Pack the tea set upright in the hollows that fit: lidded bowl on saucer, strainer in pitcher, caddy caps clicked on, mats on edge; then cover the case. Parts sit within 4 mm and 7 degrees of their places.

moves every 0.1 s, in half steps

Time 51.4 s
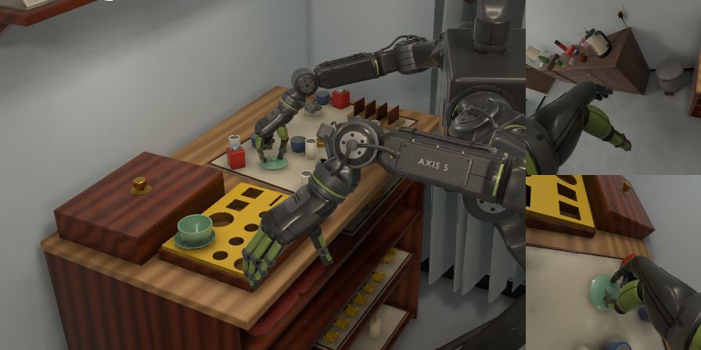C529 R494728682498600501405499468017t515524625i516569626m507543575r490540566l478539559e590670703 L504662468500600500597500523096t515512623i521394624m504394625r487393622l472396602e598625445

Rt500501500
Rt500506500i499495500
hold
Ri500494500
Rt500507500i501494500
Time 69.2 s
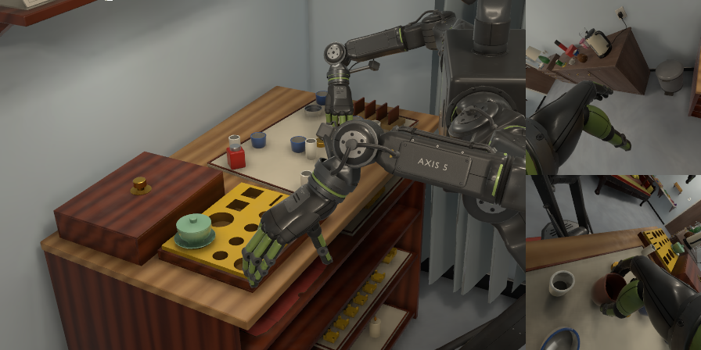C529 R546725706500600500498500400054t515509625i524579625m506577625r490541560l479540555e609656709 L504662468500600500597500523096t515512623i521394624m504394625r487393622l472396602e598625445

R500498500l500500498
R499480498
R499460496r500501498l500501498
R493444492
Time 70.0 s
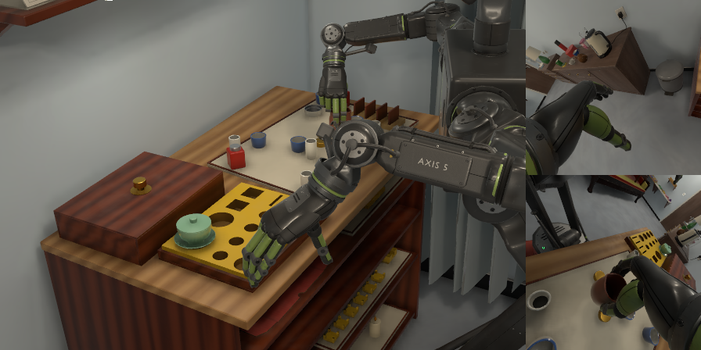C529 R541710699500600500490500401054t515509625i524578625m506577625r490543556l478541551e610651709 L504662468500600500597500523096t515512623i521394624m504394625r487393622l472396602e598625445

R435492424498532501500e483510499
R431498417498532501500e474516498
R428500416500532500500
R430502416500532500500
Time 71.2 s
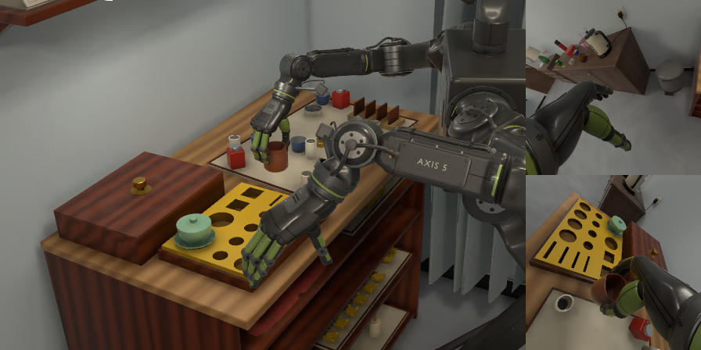C529 R495708644499600500427499432054t515509625i524578625m506577625r490543556l478542551e577671698 L504662468500600500597500523096t515512623i521394624m504394625r487393622l472396602e598625445

R431502419501532502500
R433502419501532502500
R433502419501532502500
R433502419500532500500
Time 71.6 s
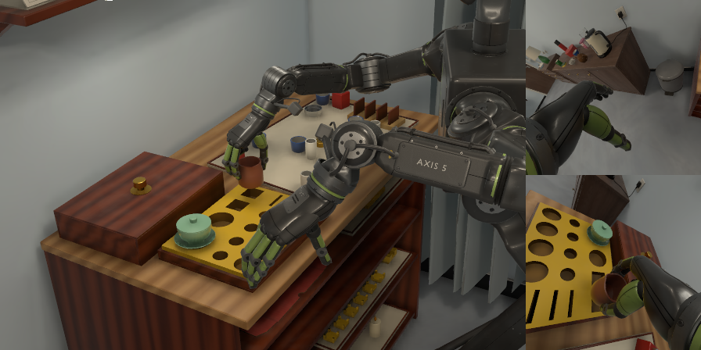C529 R479708626499600500412499452054t515509625i524578625m506577625r490543556l478542551e560676684 L503662468500600500597500523096t515512623i521394624m504394625r487393622l472396602e598625445

R434502421500532500500e426498421
R441504429501530502500
R450508438503526501500
R465522457503518501500
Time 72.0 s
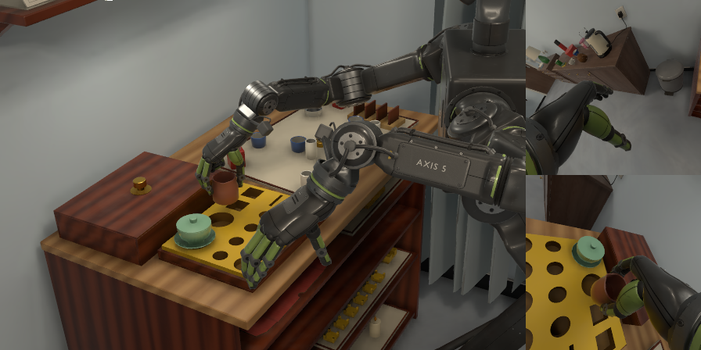C529 R466708609499600500404499472054t515509625i524578625m506577625r490543556l478542551e546676667 L503662468500600500597500523096t515512623i521394624m504394625r487393622l472396602e598625445

R477532474501510502500
R490536489500506500500
R499530498
R503518501
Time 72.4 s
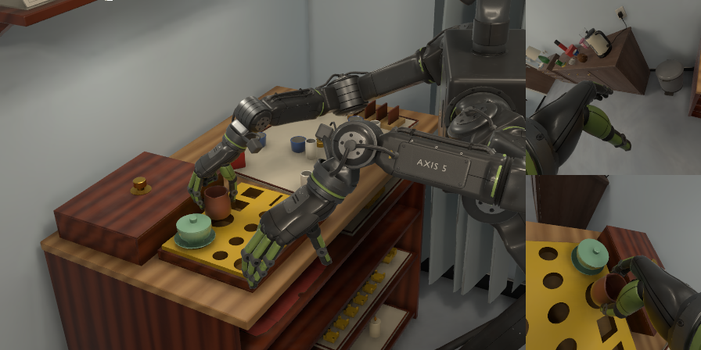C529 R462715605499600500403499477054t515509625i524578625m506577625r490543556l478542551e544678661 L504662468500600500597500523096t515512623i521394624m504394625r487393622l472396602e598625445

hold
hold
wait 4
R503500503
hold
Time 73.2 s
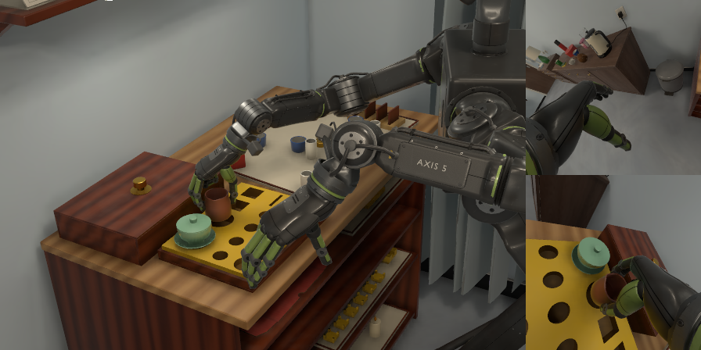C529 R462715605498600500403499477054t515509625i524578625m506577625r490543556l478542551e544679661 L504662468500600500597500523096t515512623i521394624m504394625r487393622l472396602e598625445

R503500503
hold
hold
R506508500498500501500
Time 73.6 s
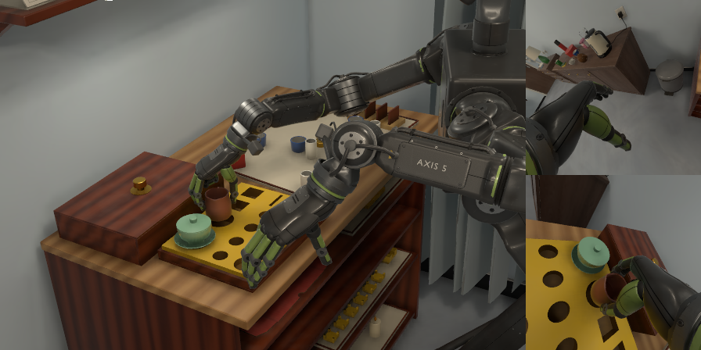C529 R463716605498600500403498477054t515509625i524578625m506577625r490543556l478542551e544679661 L504662468500600500597500523096t515512623i521394624m504394625r487393622l472396602e598625445

R508514498
R506516498498498501500
R504516499
R503522501
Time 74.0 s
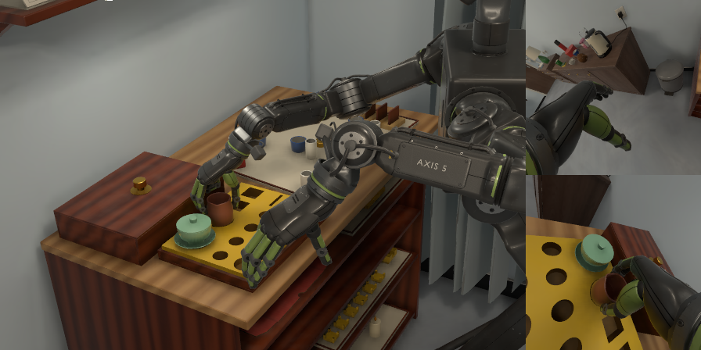C529 R463719605498600499403498476054t515509625i524578625m506577625r490543556l478542551e545681661 L504662468500600500597500523096t515512623i521394624m504394625r487393622l472396602e598625445

R503526501
R503526501
R501522502
R501514502
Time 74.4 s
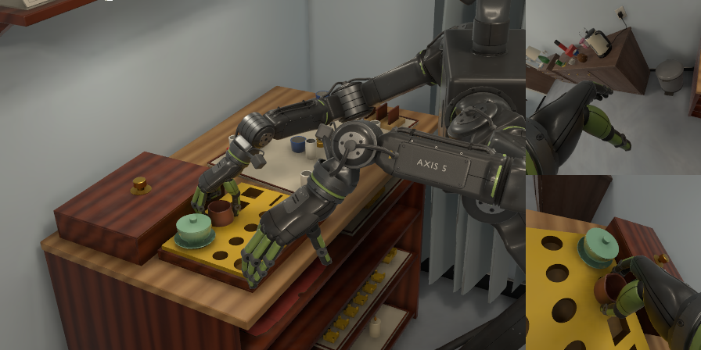C529 R463724605498600499403498476054t515508624i524578625m506577625r490543556l478542551e546683660 L504662468500600500597500523096t515512623i521394624m504394625r487393622l472396602e598625445

R503506501
hold
hold
R503506503t501513499i499494499m501494498
Rt501500500i500500501m500499500
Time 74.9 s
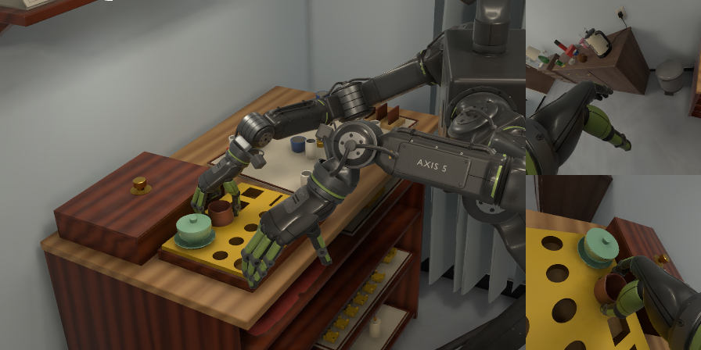C529 R463724605498600499403498476055t514508624i524579625m506578625r490543556l478542551e546683660 L504662468500600500597500523096t515512623i521394624m504394625r487393622l472396602e598625445

Rt500498500i500502500m500502500
Rt500496500i500504500m499504500
Rt500493500i500511499m500512500r500499502l500499501
Rm500513500r500498504l501497503
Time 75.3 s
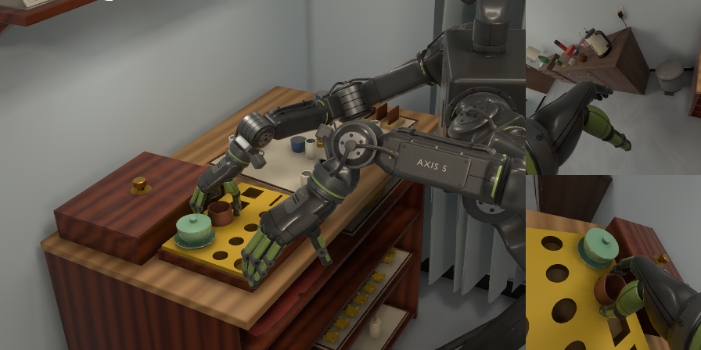C529 R463724605498600499403498476068t515503624i524587625m506586625r490542557l478541552e546683660 L504662468500600500597500523096t515512623i521394624m504394625r487393622l472396602e598625445

Rt500494500i500505500m500508500r500499503l501498505
Rt500497500m501504500r500499506l500499503
R503494503t500502500i500498500m501499500r500499507l500500505
R503474503t501511501i500495501m500494500r500499504l500500503
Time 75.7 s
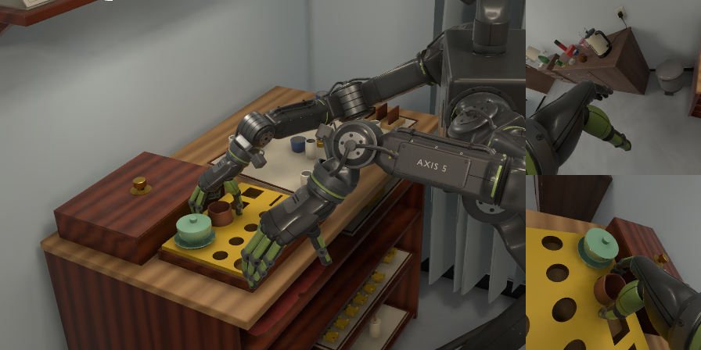C529 R463723605498600499403498476073t515501625i524588625m507590625r490540565l478539557e546683660 L503662468500600500597500523096t515512623i521394624m504394625r487393622l472396602e598625445

R507454515500502500500t501520500i499491500m500490499r500501498l501501500
R517450539500506500500t501522499i499490500m500489499r500500497l501501497
R528462565500510500500t500494499i500505499m500505500r500500502l500500502e521480556
R537484589500514500500i501509500r500500502l500499503
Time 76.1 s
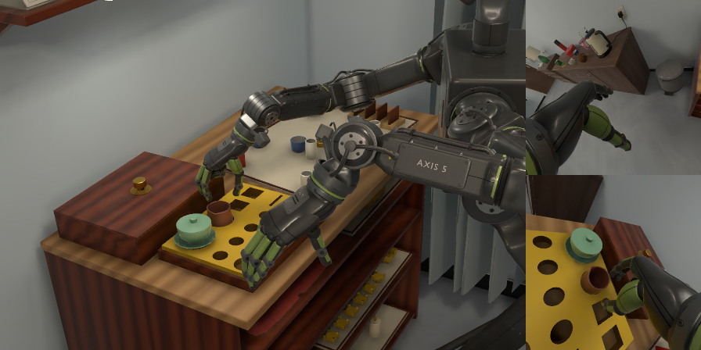C529 R467714612498600499402498481048t516518625i523582626m506582625r491540563l479540557e549679668 L503662468500600500597500523096t515512623i521394624m504394625r487393622l472396602e598625445

R542498602500516500500t499486500r500500502
R542502604499516498500i500502500r500500501
R542502602499516498500
R542502602500516500500
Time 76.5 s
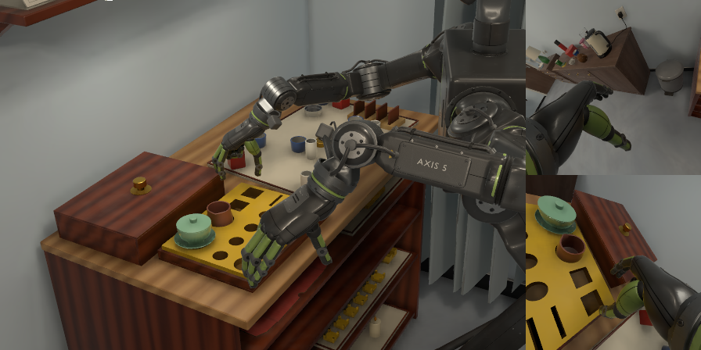C529 R476714635498600499400498493070t515504625i524589625m506589625r490540566l479539559e561679683 L504662468500600500597500523096t515512623i521394624m504394625r487393622l472396602e598625445

R542502602500516500500
R542502602500516500500e562474555
R542504604500516500500e564468553
R542502604500516500500
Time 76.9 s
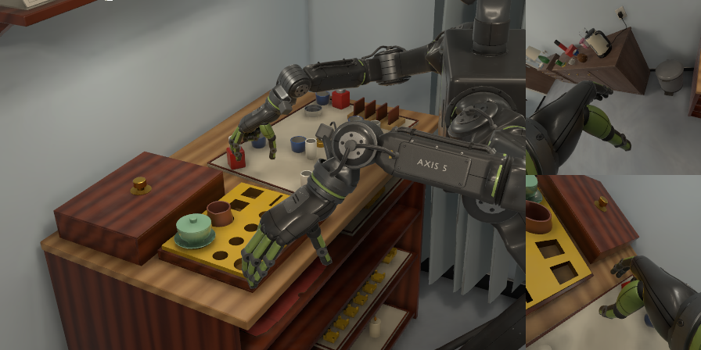C529 R486714661498600500400498507070t515504625i523589625m506589625r490540566l479539559e576675695 L504662468500600500597500523096t515512623i521394624m504394625r487393622l472396602e598625445

R542502602499516498500
R542502602499516498500
R542502604500516500500
R542502602500516500500
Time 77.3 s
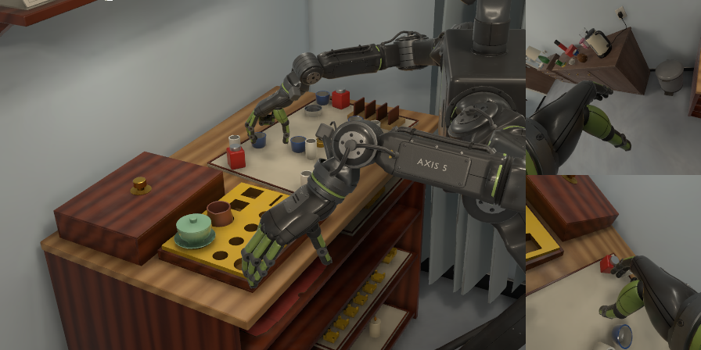C529 R495714683498600500402498519070t515504625i523589625m506589625r490540566l479539559e590668703 L504662468500600500597500523096t515512623i521394624m504394625r487393622l472396602e598625445

R542502602500516500500
R542502604500516500500
R542502602500516500500
R542502602502516499500
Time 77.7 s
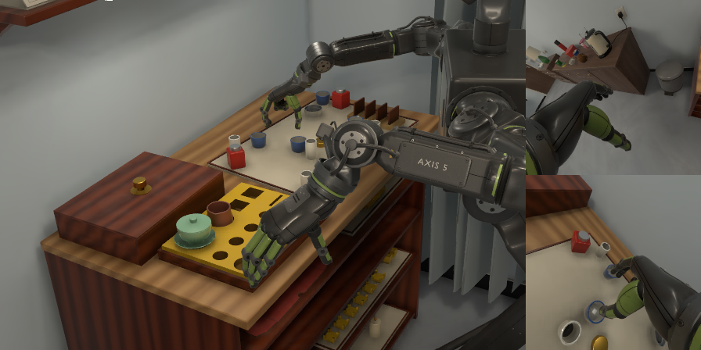C529 R503714703498600499405498530070t515504625i523589625m506589625r490540566l479539559e602660708 L504662468500600500597500523096t515512623i521394624m504394625r487393622l472396602e598625445

R542502602502516499500
R542502602500516500500
R541502600500518500500
R541502600500516500500
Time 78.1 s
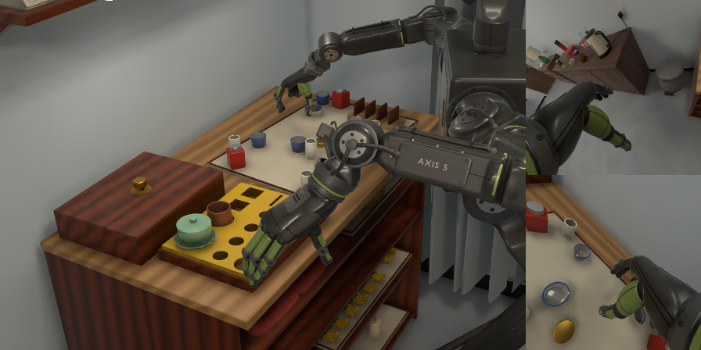C529 R513714729499600500410499543070t515504625i523589625m506589625r490540566l479539559e609653709 L504662468500600500597500523096t515512623i521394624m504394625r487393622l472396602e598625445

R541502600500516500500
R543502600502516499500
R540504596502516499500
R539502593500516500500
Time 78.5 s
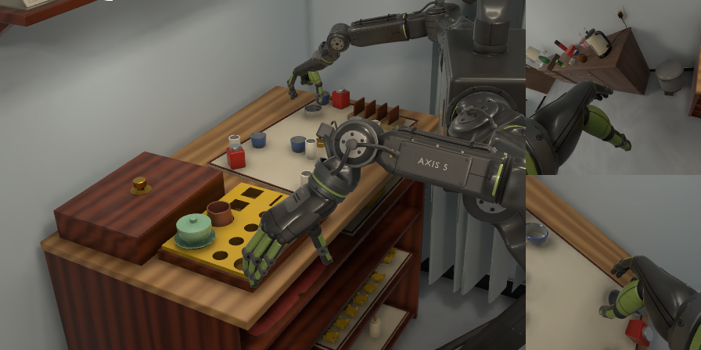C529 R522714751499600500416499554070t515504625i523589625m506589625r490540566l479539559e611651709 L504662468500600500597500523096t515512623i521394624m504394625r487393622l472396602e598625445

R534512577500514500500
R523524558500510500500
R514532535502506499500
R508532516
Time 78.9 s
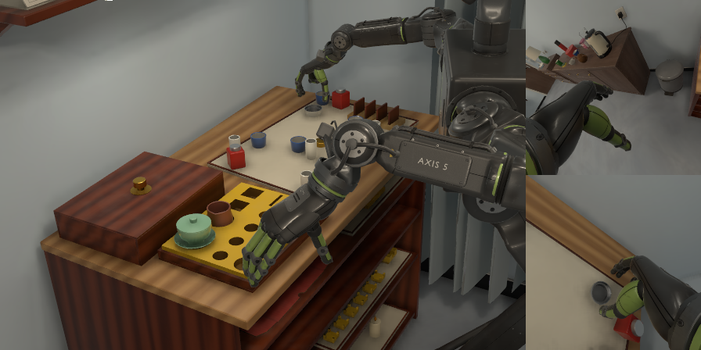C529 R526719763499600500419499559070t515504625i523589625m506589625r490540566l479539559e608654709 L504662469500600500597500523096t515512623i521394624m504394625r487393622l472396602e598625445

R503524503
R500512500500500500500
hold
R499500498
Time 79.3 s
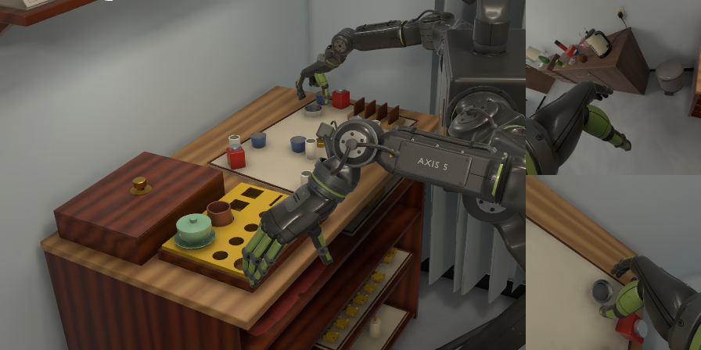C529 R526721763499600500419499559070t515504625i523589625m506589625r490540566l479539559e608656709 L504662468500600500597500523096t515512623i521394624m504394625r487393622l472396602e598625445

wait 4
R499502498
hold
R499502498
hold
hold
R497512499e494494502
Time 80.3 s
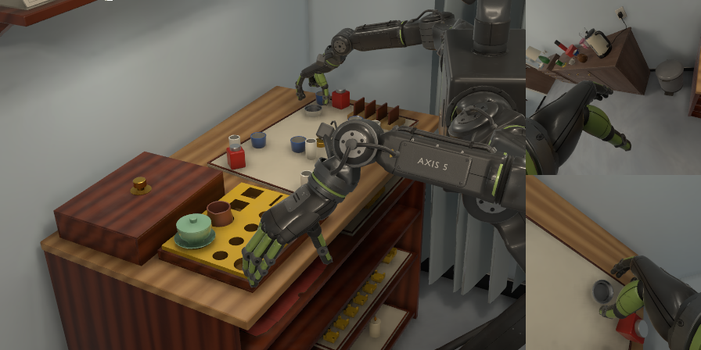C529 R526721763499600500419499559070t515504625i523589625m506589625r490540566l479539559e608656709 L504662468500600500597500523096t515512623i521394624m504394625r487393622l472396602e598625445

R497524499e492502501
R497530499
R499532498t500505500i500495500m500495500
R499526498
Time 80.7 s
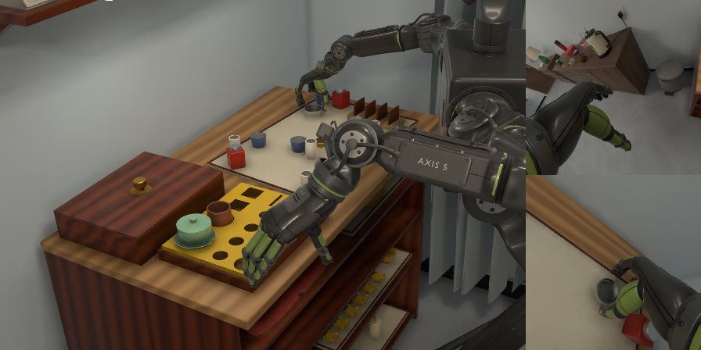C529 R525727762499600500419499559068t515505625i523588625m506588625r490540566l479539559e606658708 L504662468500600500597500523096t515512623i521394624m504394625r487393622l472396602e598625445

R502520499i500495500m500495500
R502512499t500504500i500495500m500495500
Rt500504500i500495500m500495500
Rt500504500i500495500m500495500
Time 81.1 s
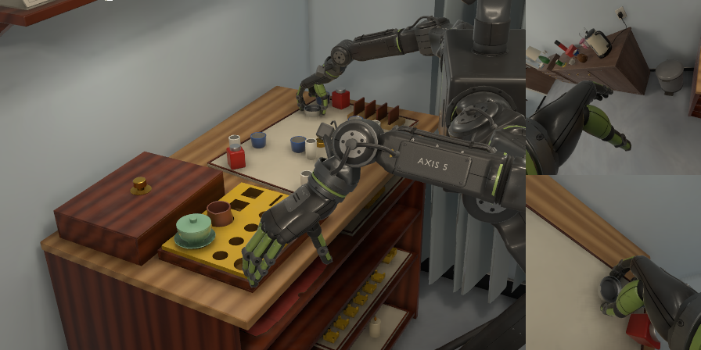C529 R526730762499600500419499559057t515510625i523582625m506582625r490540566l479539559e605659708 L504662468500600500597500523096t515512623i521394624m504394625r487393622l472396602e598625445

Rt500504500i500495500m500495500
Rt500499500i501500500m500495500
Rt500501500i500499500m500500501
Rt501513499i499494499m500496499r500500499l500500499
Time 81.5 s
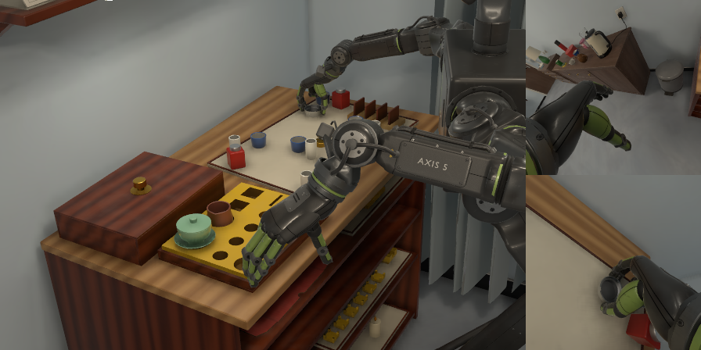C529 R526730762499600500419499559053t515510625i524579626m506578625r490540566l479539559e605659708 L504662468500600500597500523096t515512623i521394624m504394625r487393622l472396602e598625445

Rt502526496i499488498m500490497r500500497l501500497
R500498500t502533492i499484497m500486495
R500482500t502531493r500500497l501501497
R497460499t502532492i498482497m500484496r500500497
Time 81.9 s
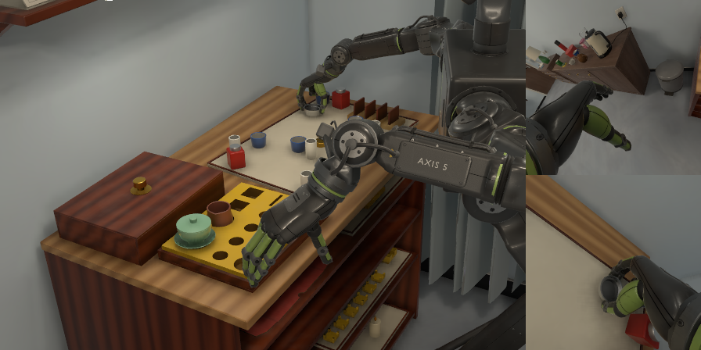C529 R526729762499600500419499559048t515514624i524577625m506577625r491540563l479539557e606659708 L504662468500600500597500523096t515512623i521394624m504394625r487393622l472396602e598625445

R494436487m499483496l500500498
R489420472r499500497l500500498
R481426449499496498500
R472446427497492499500t503533492i498484497r500501497l500501498
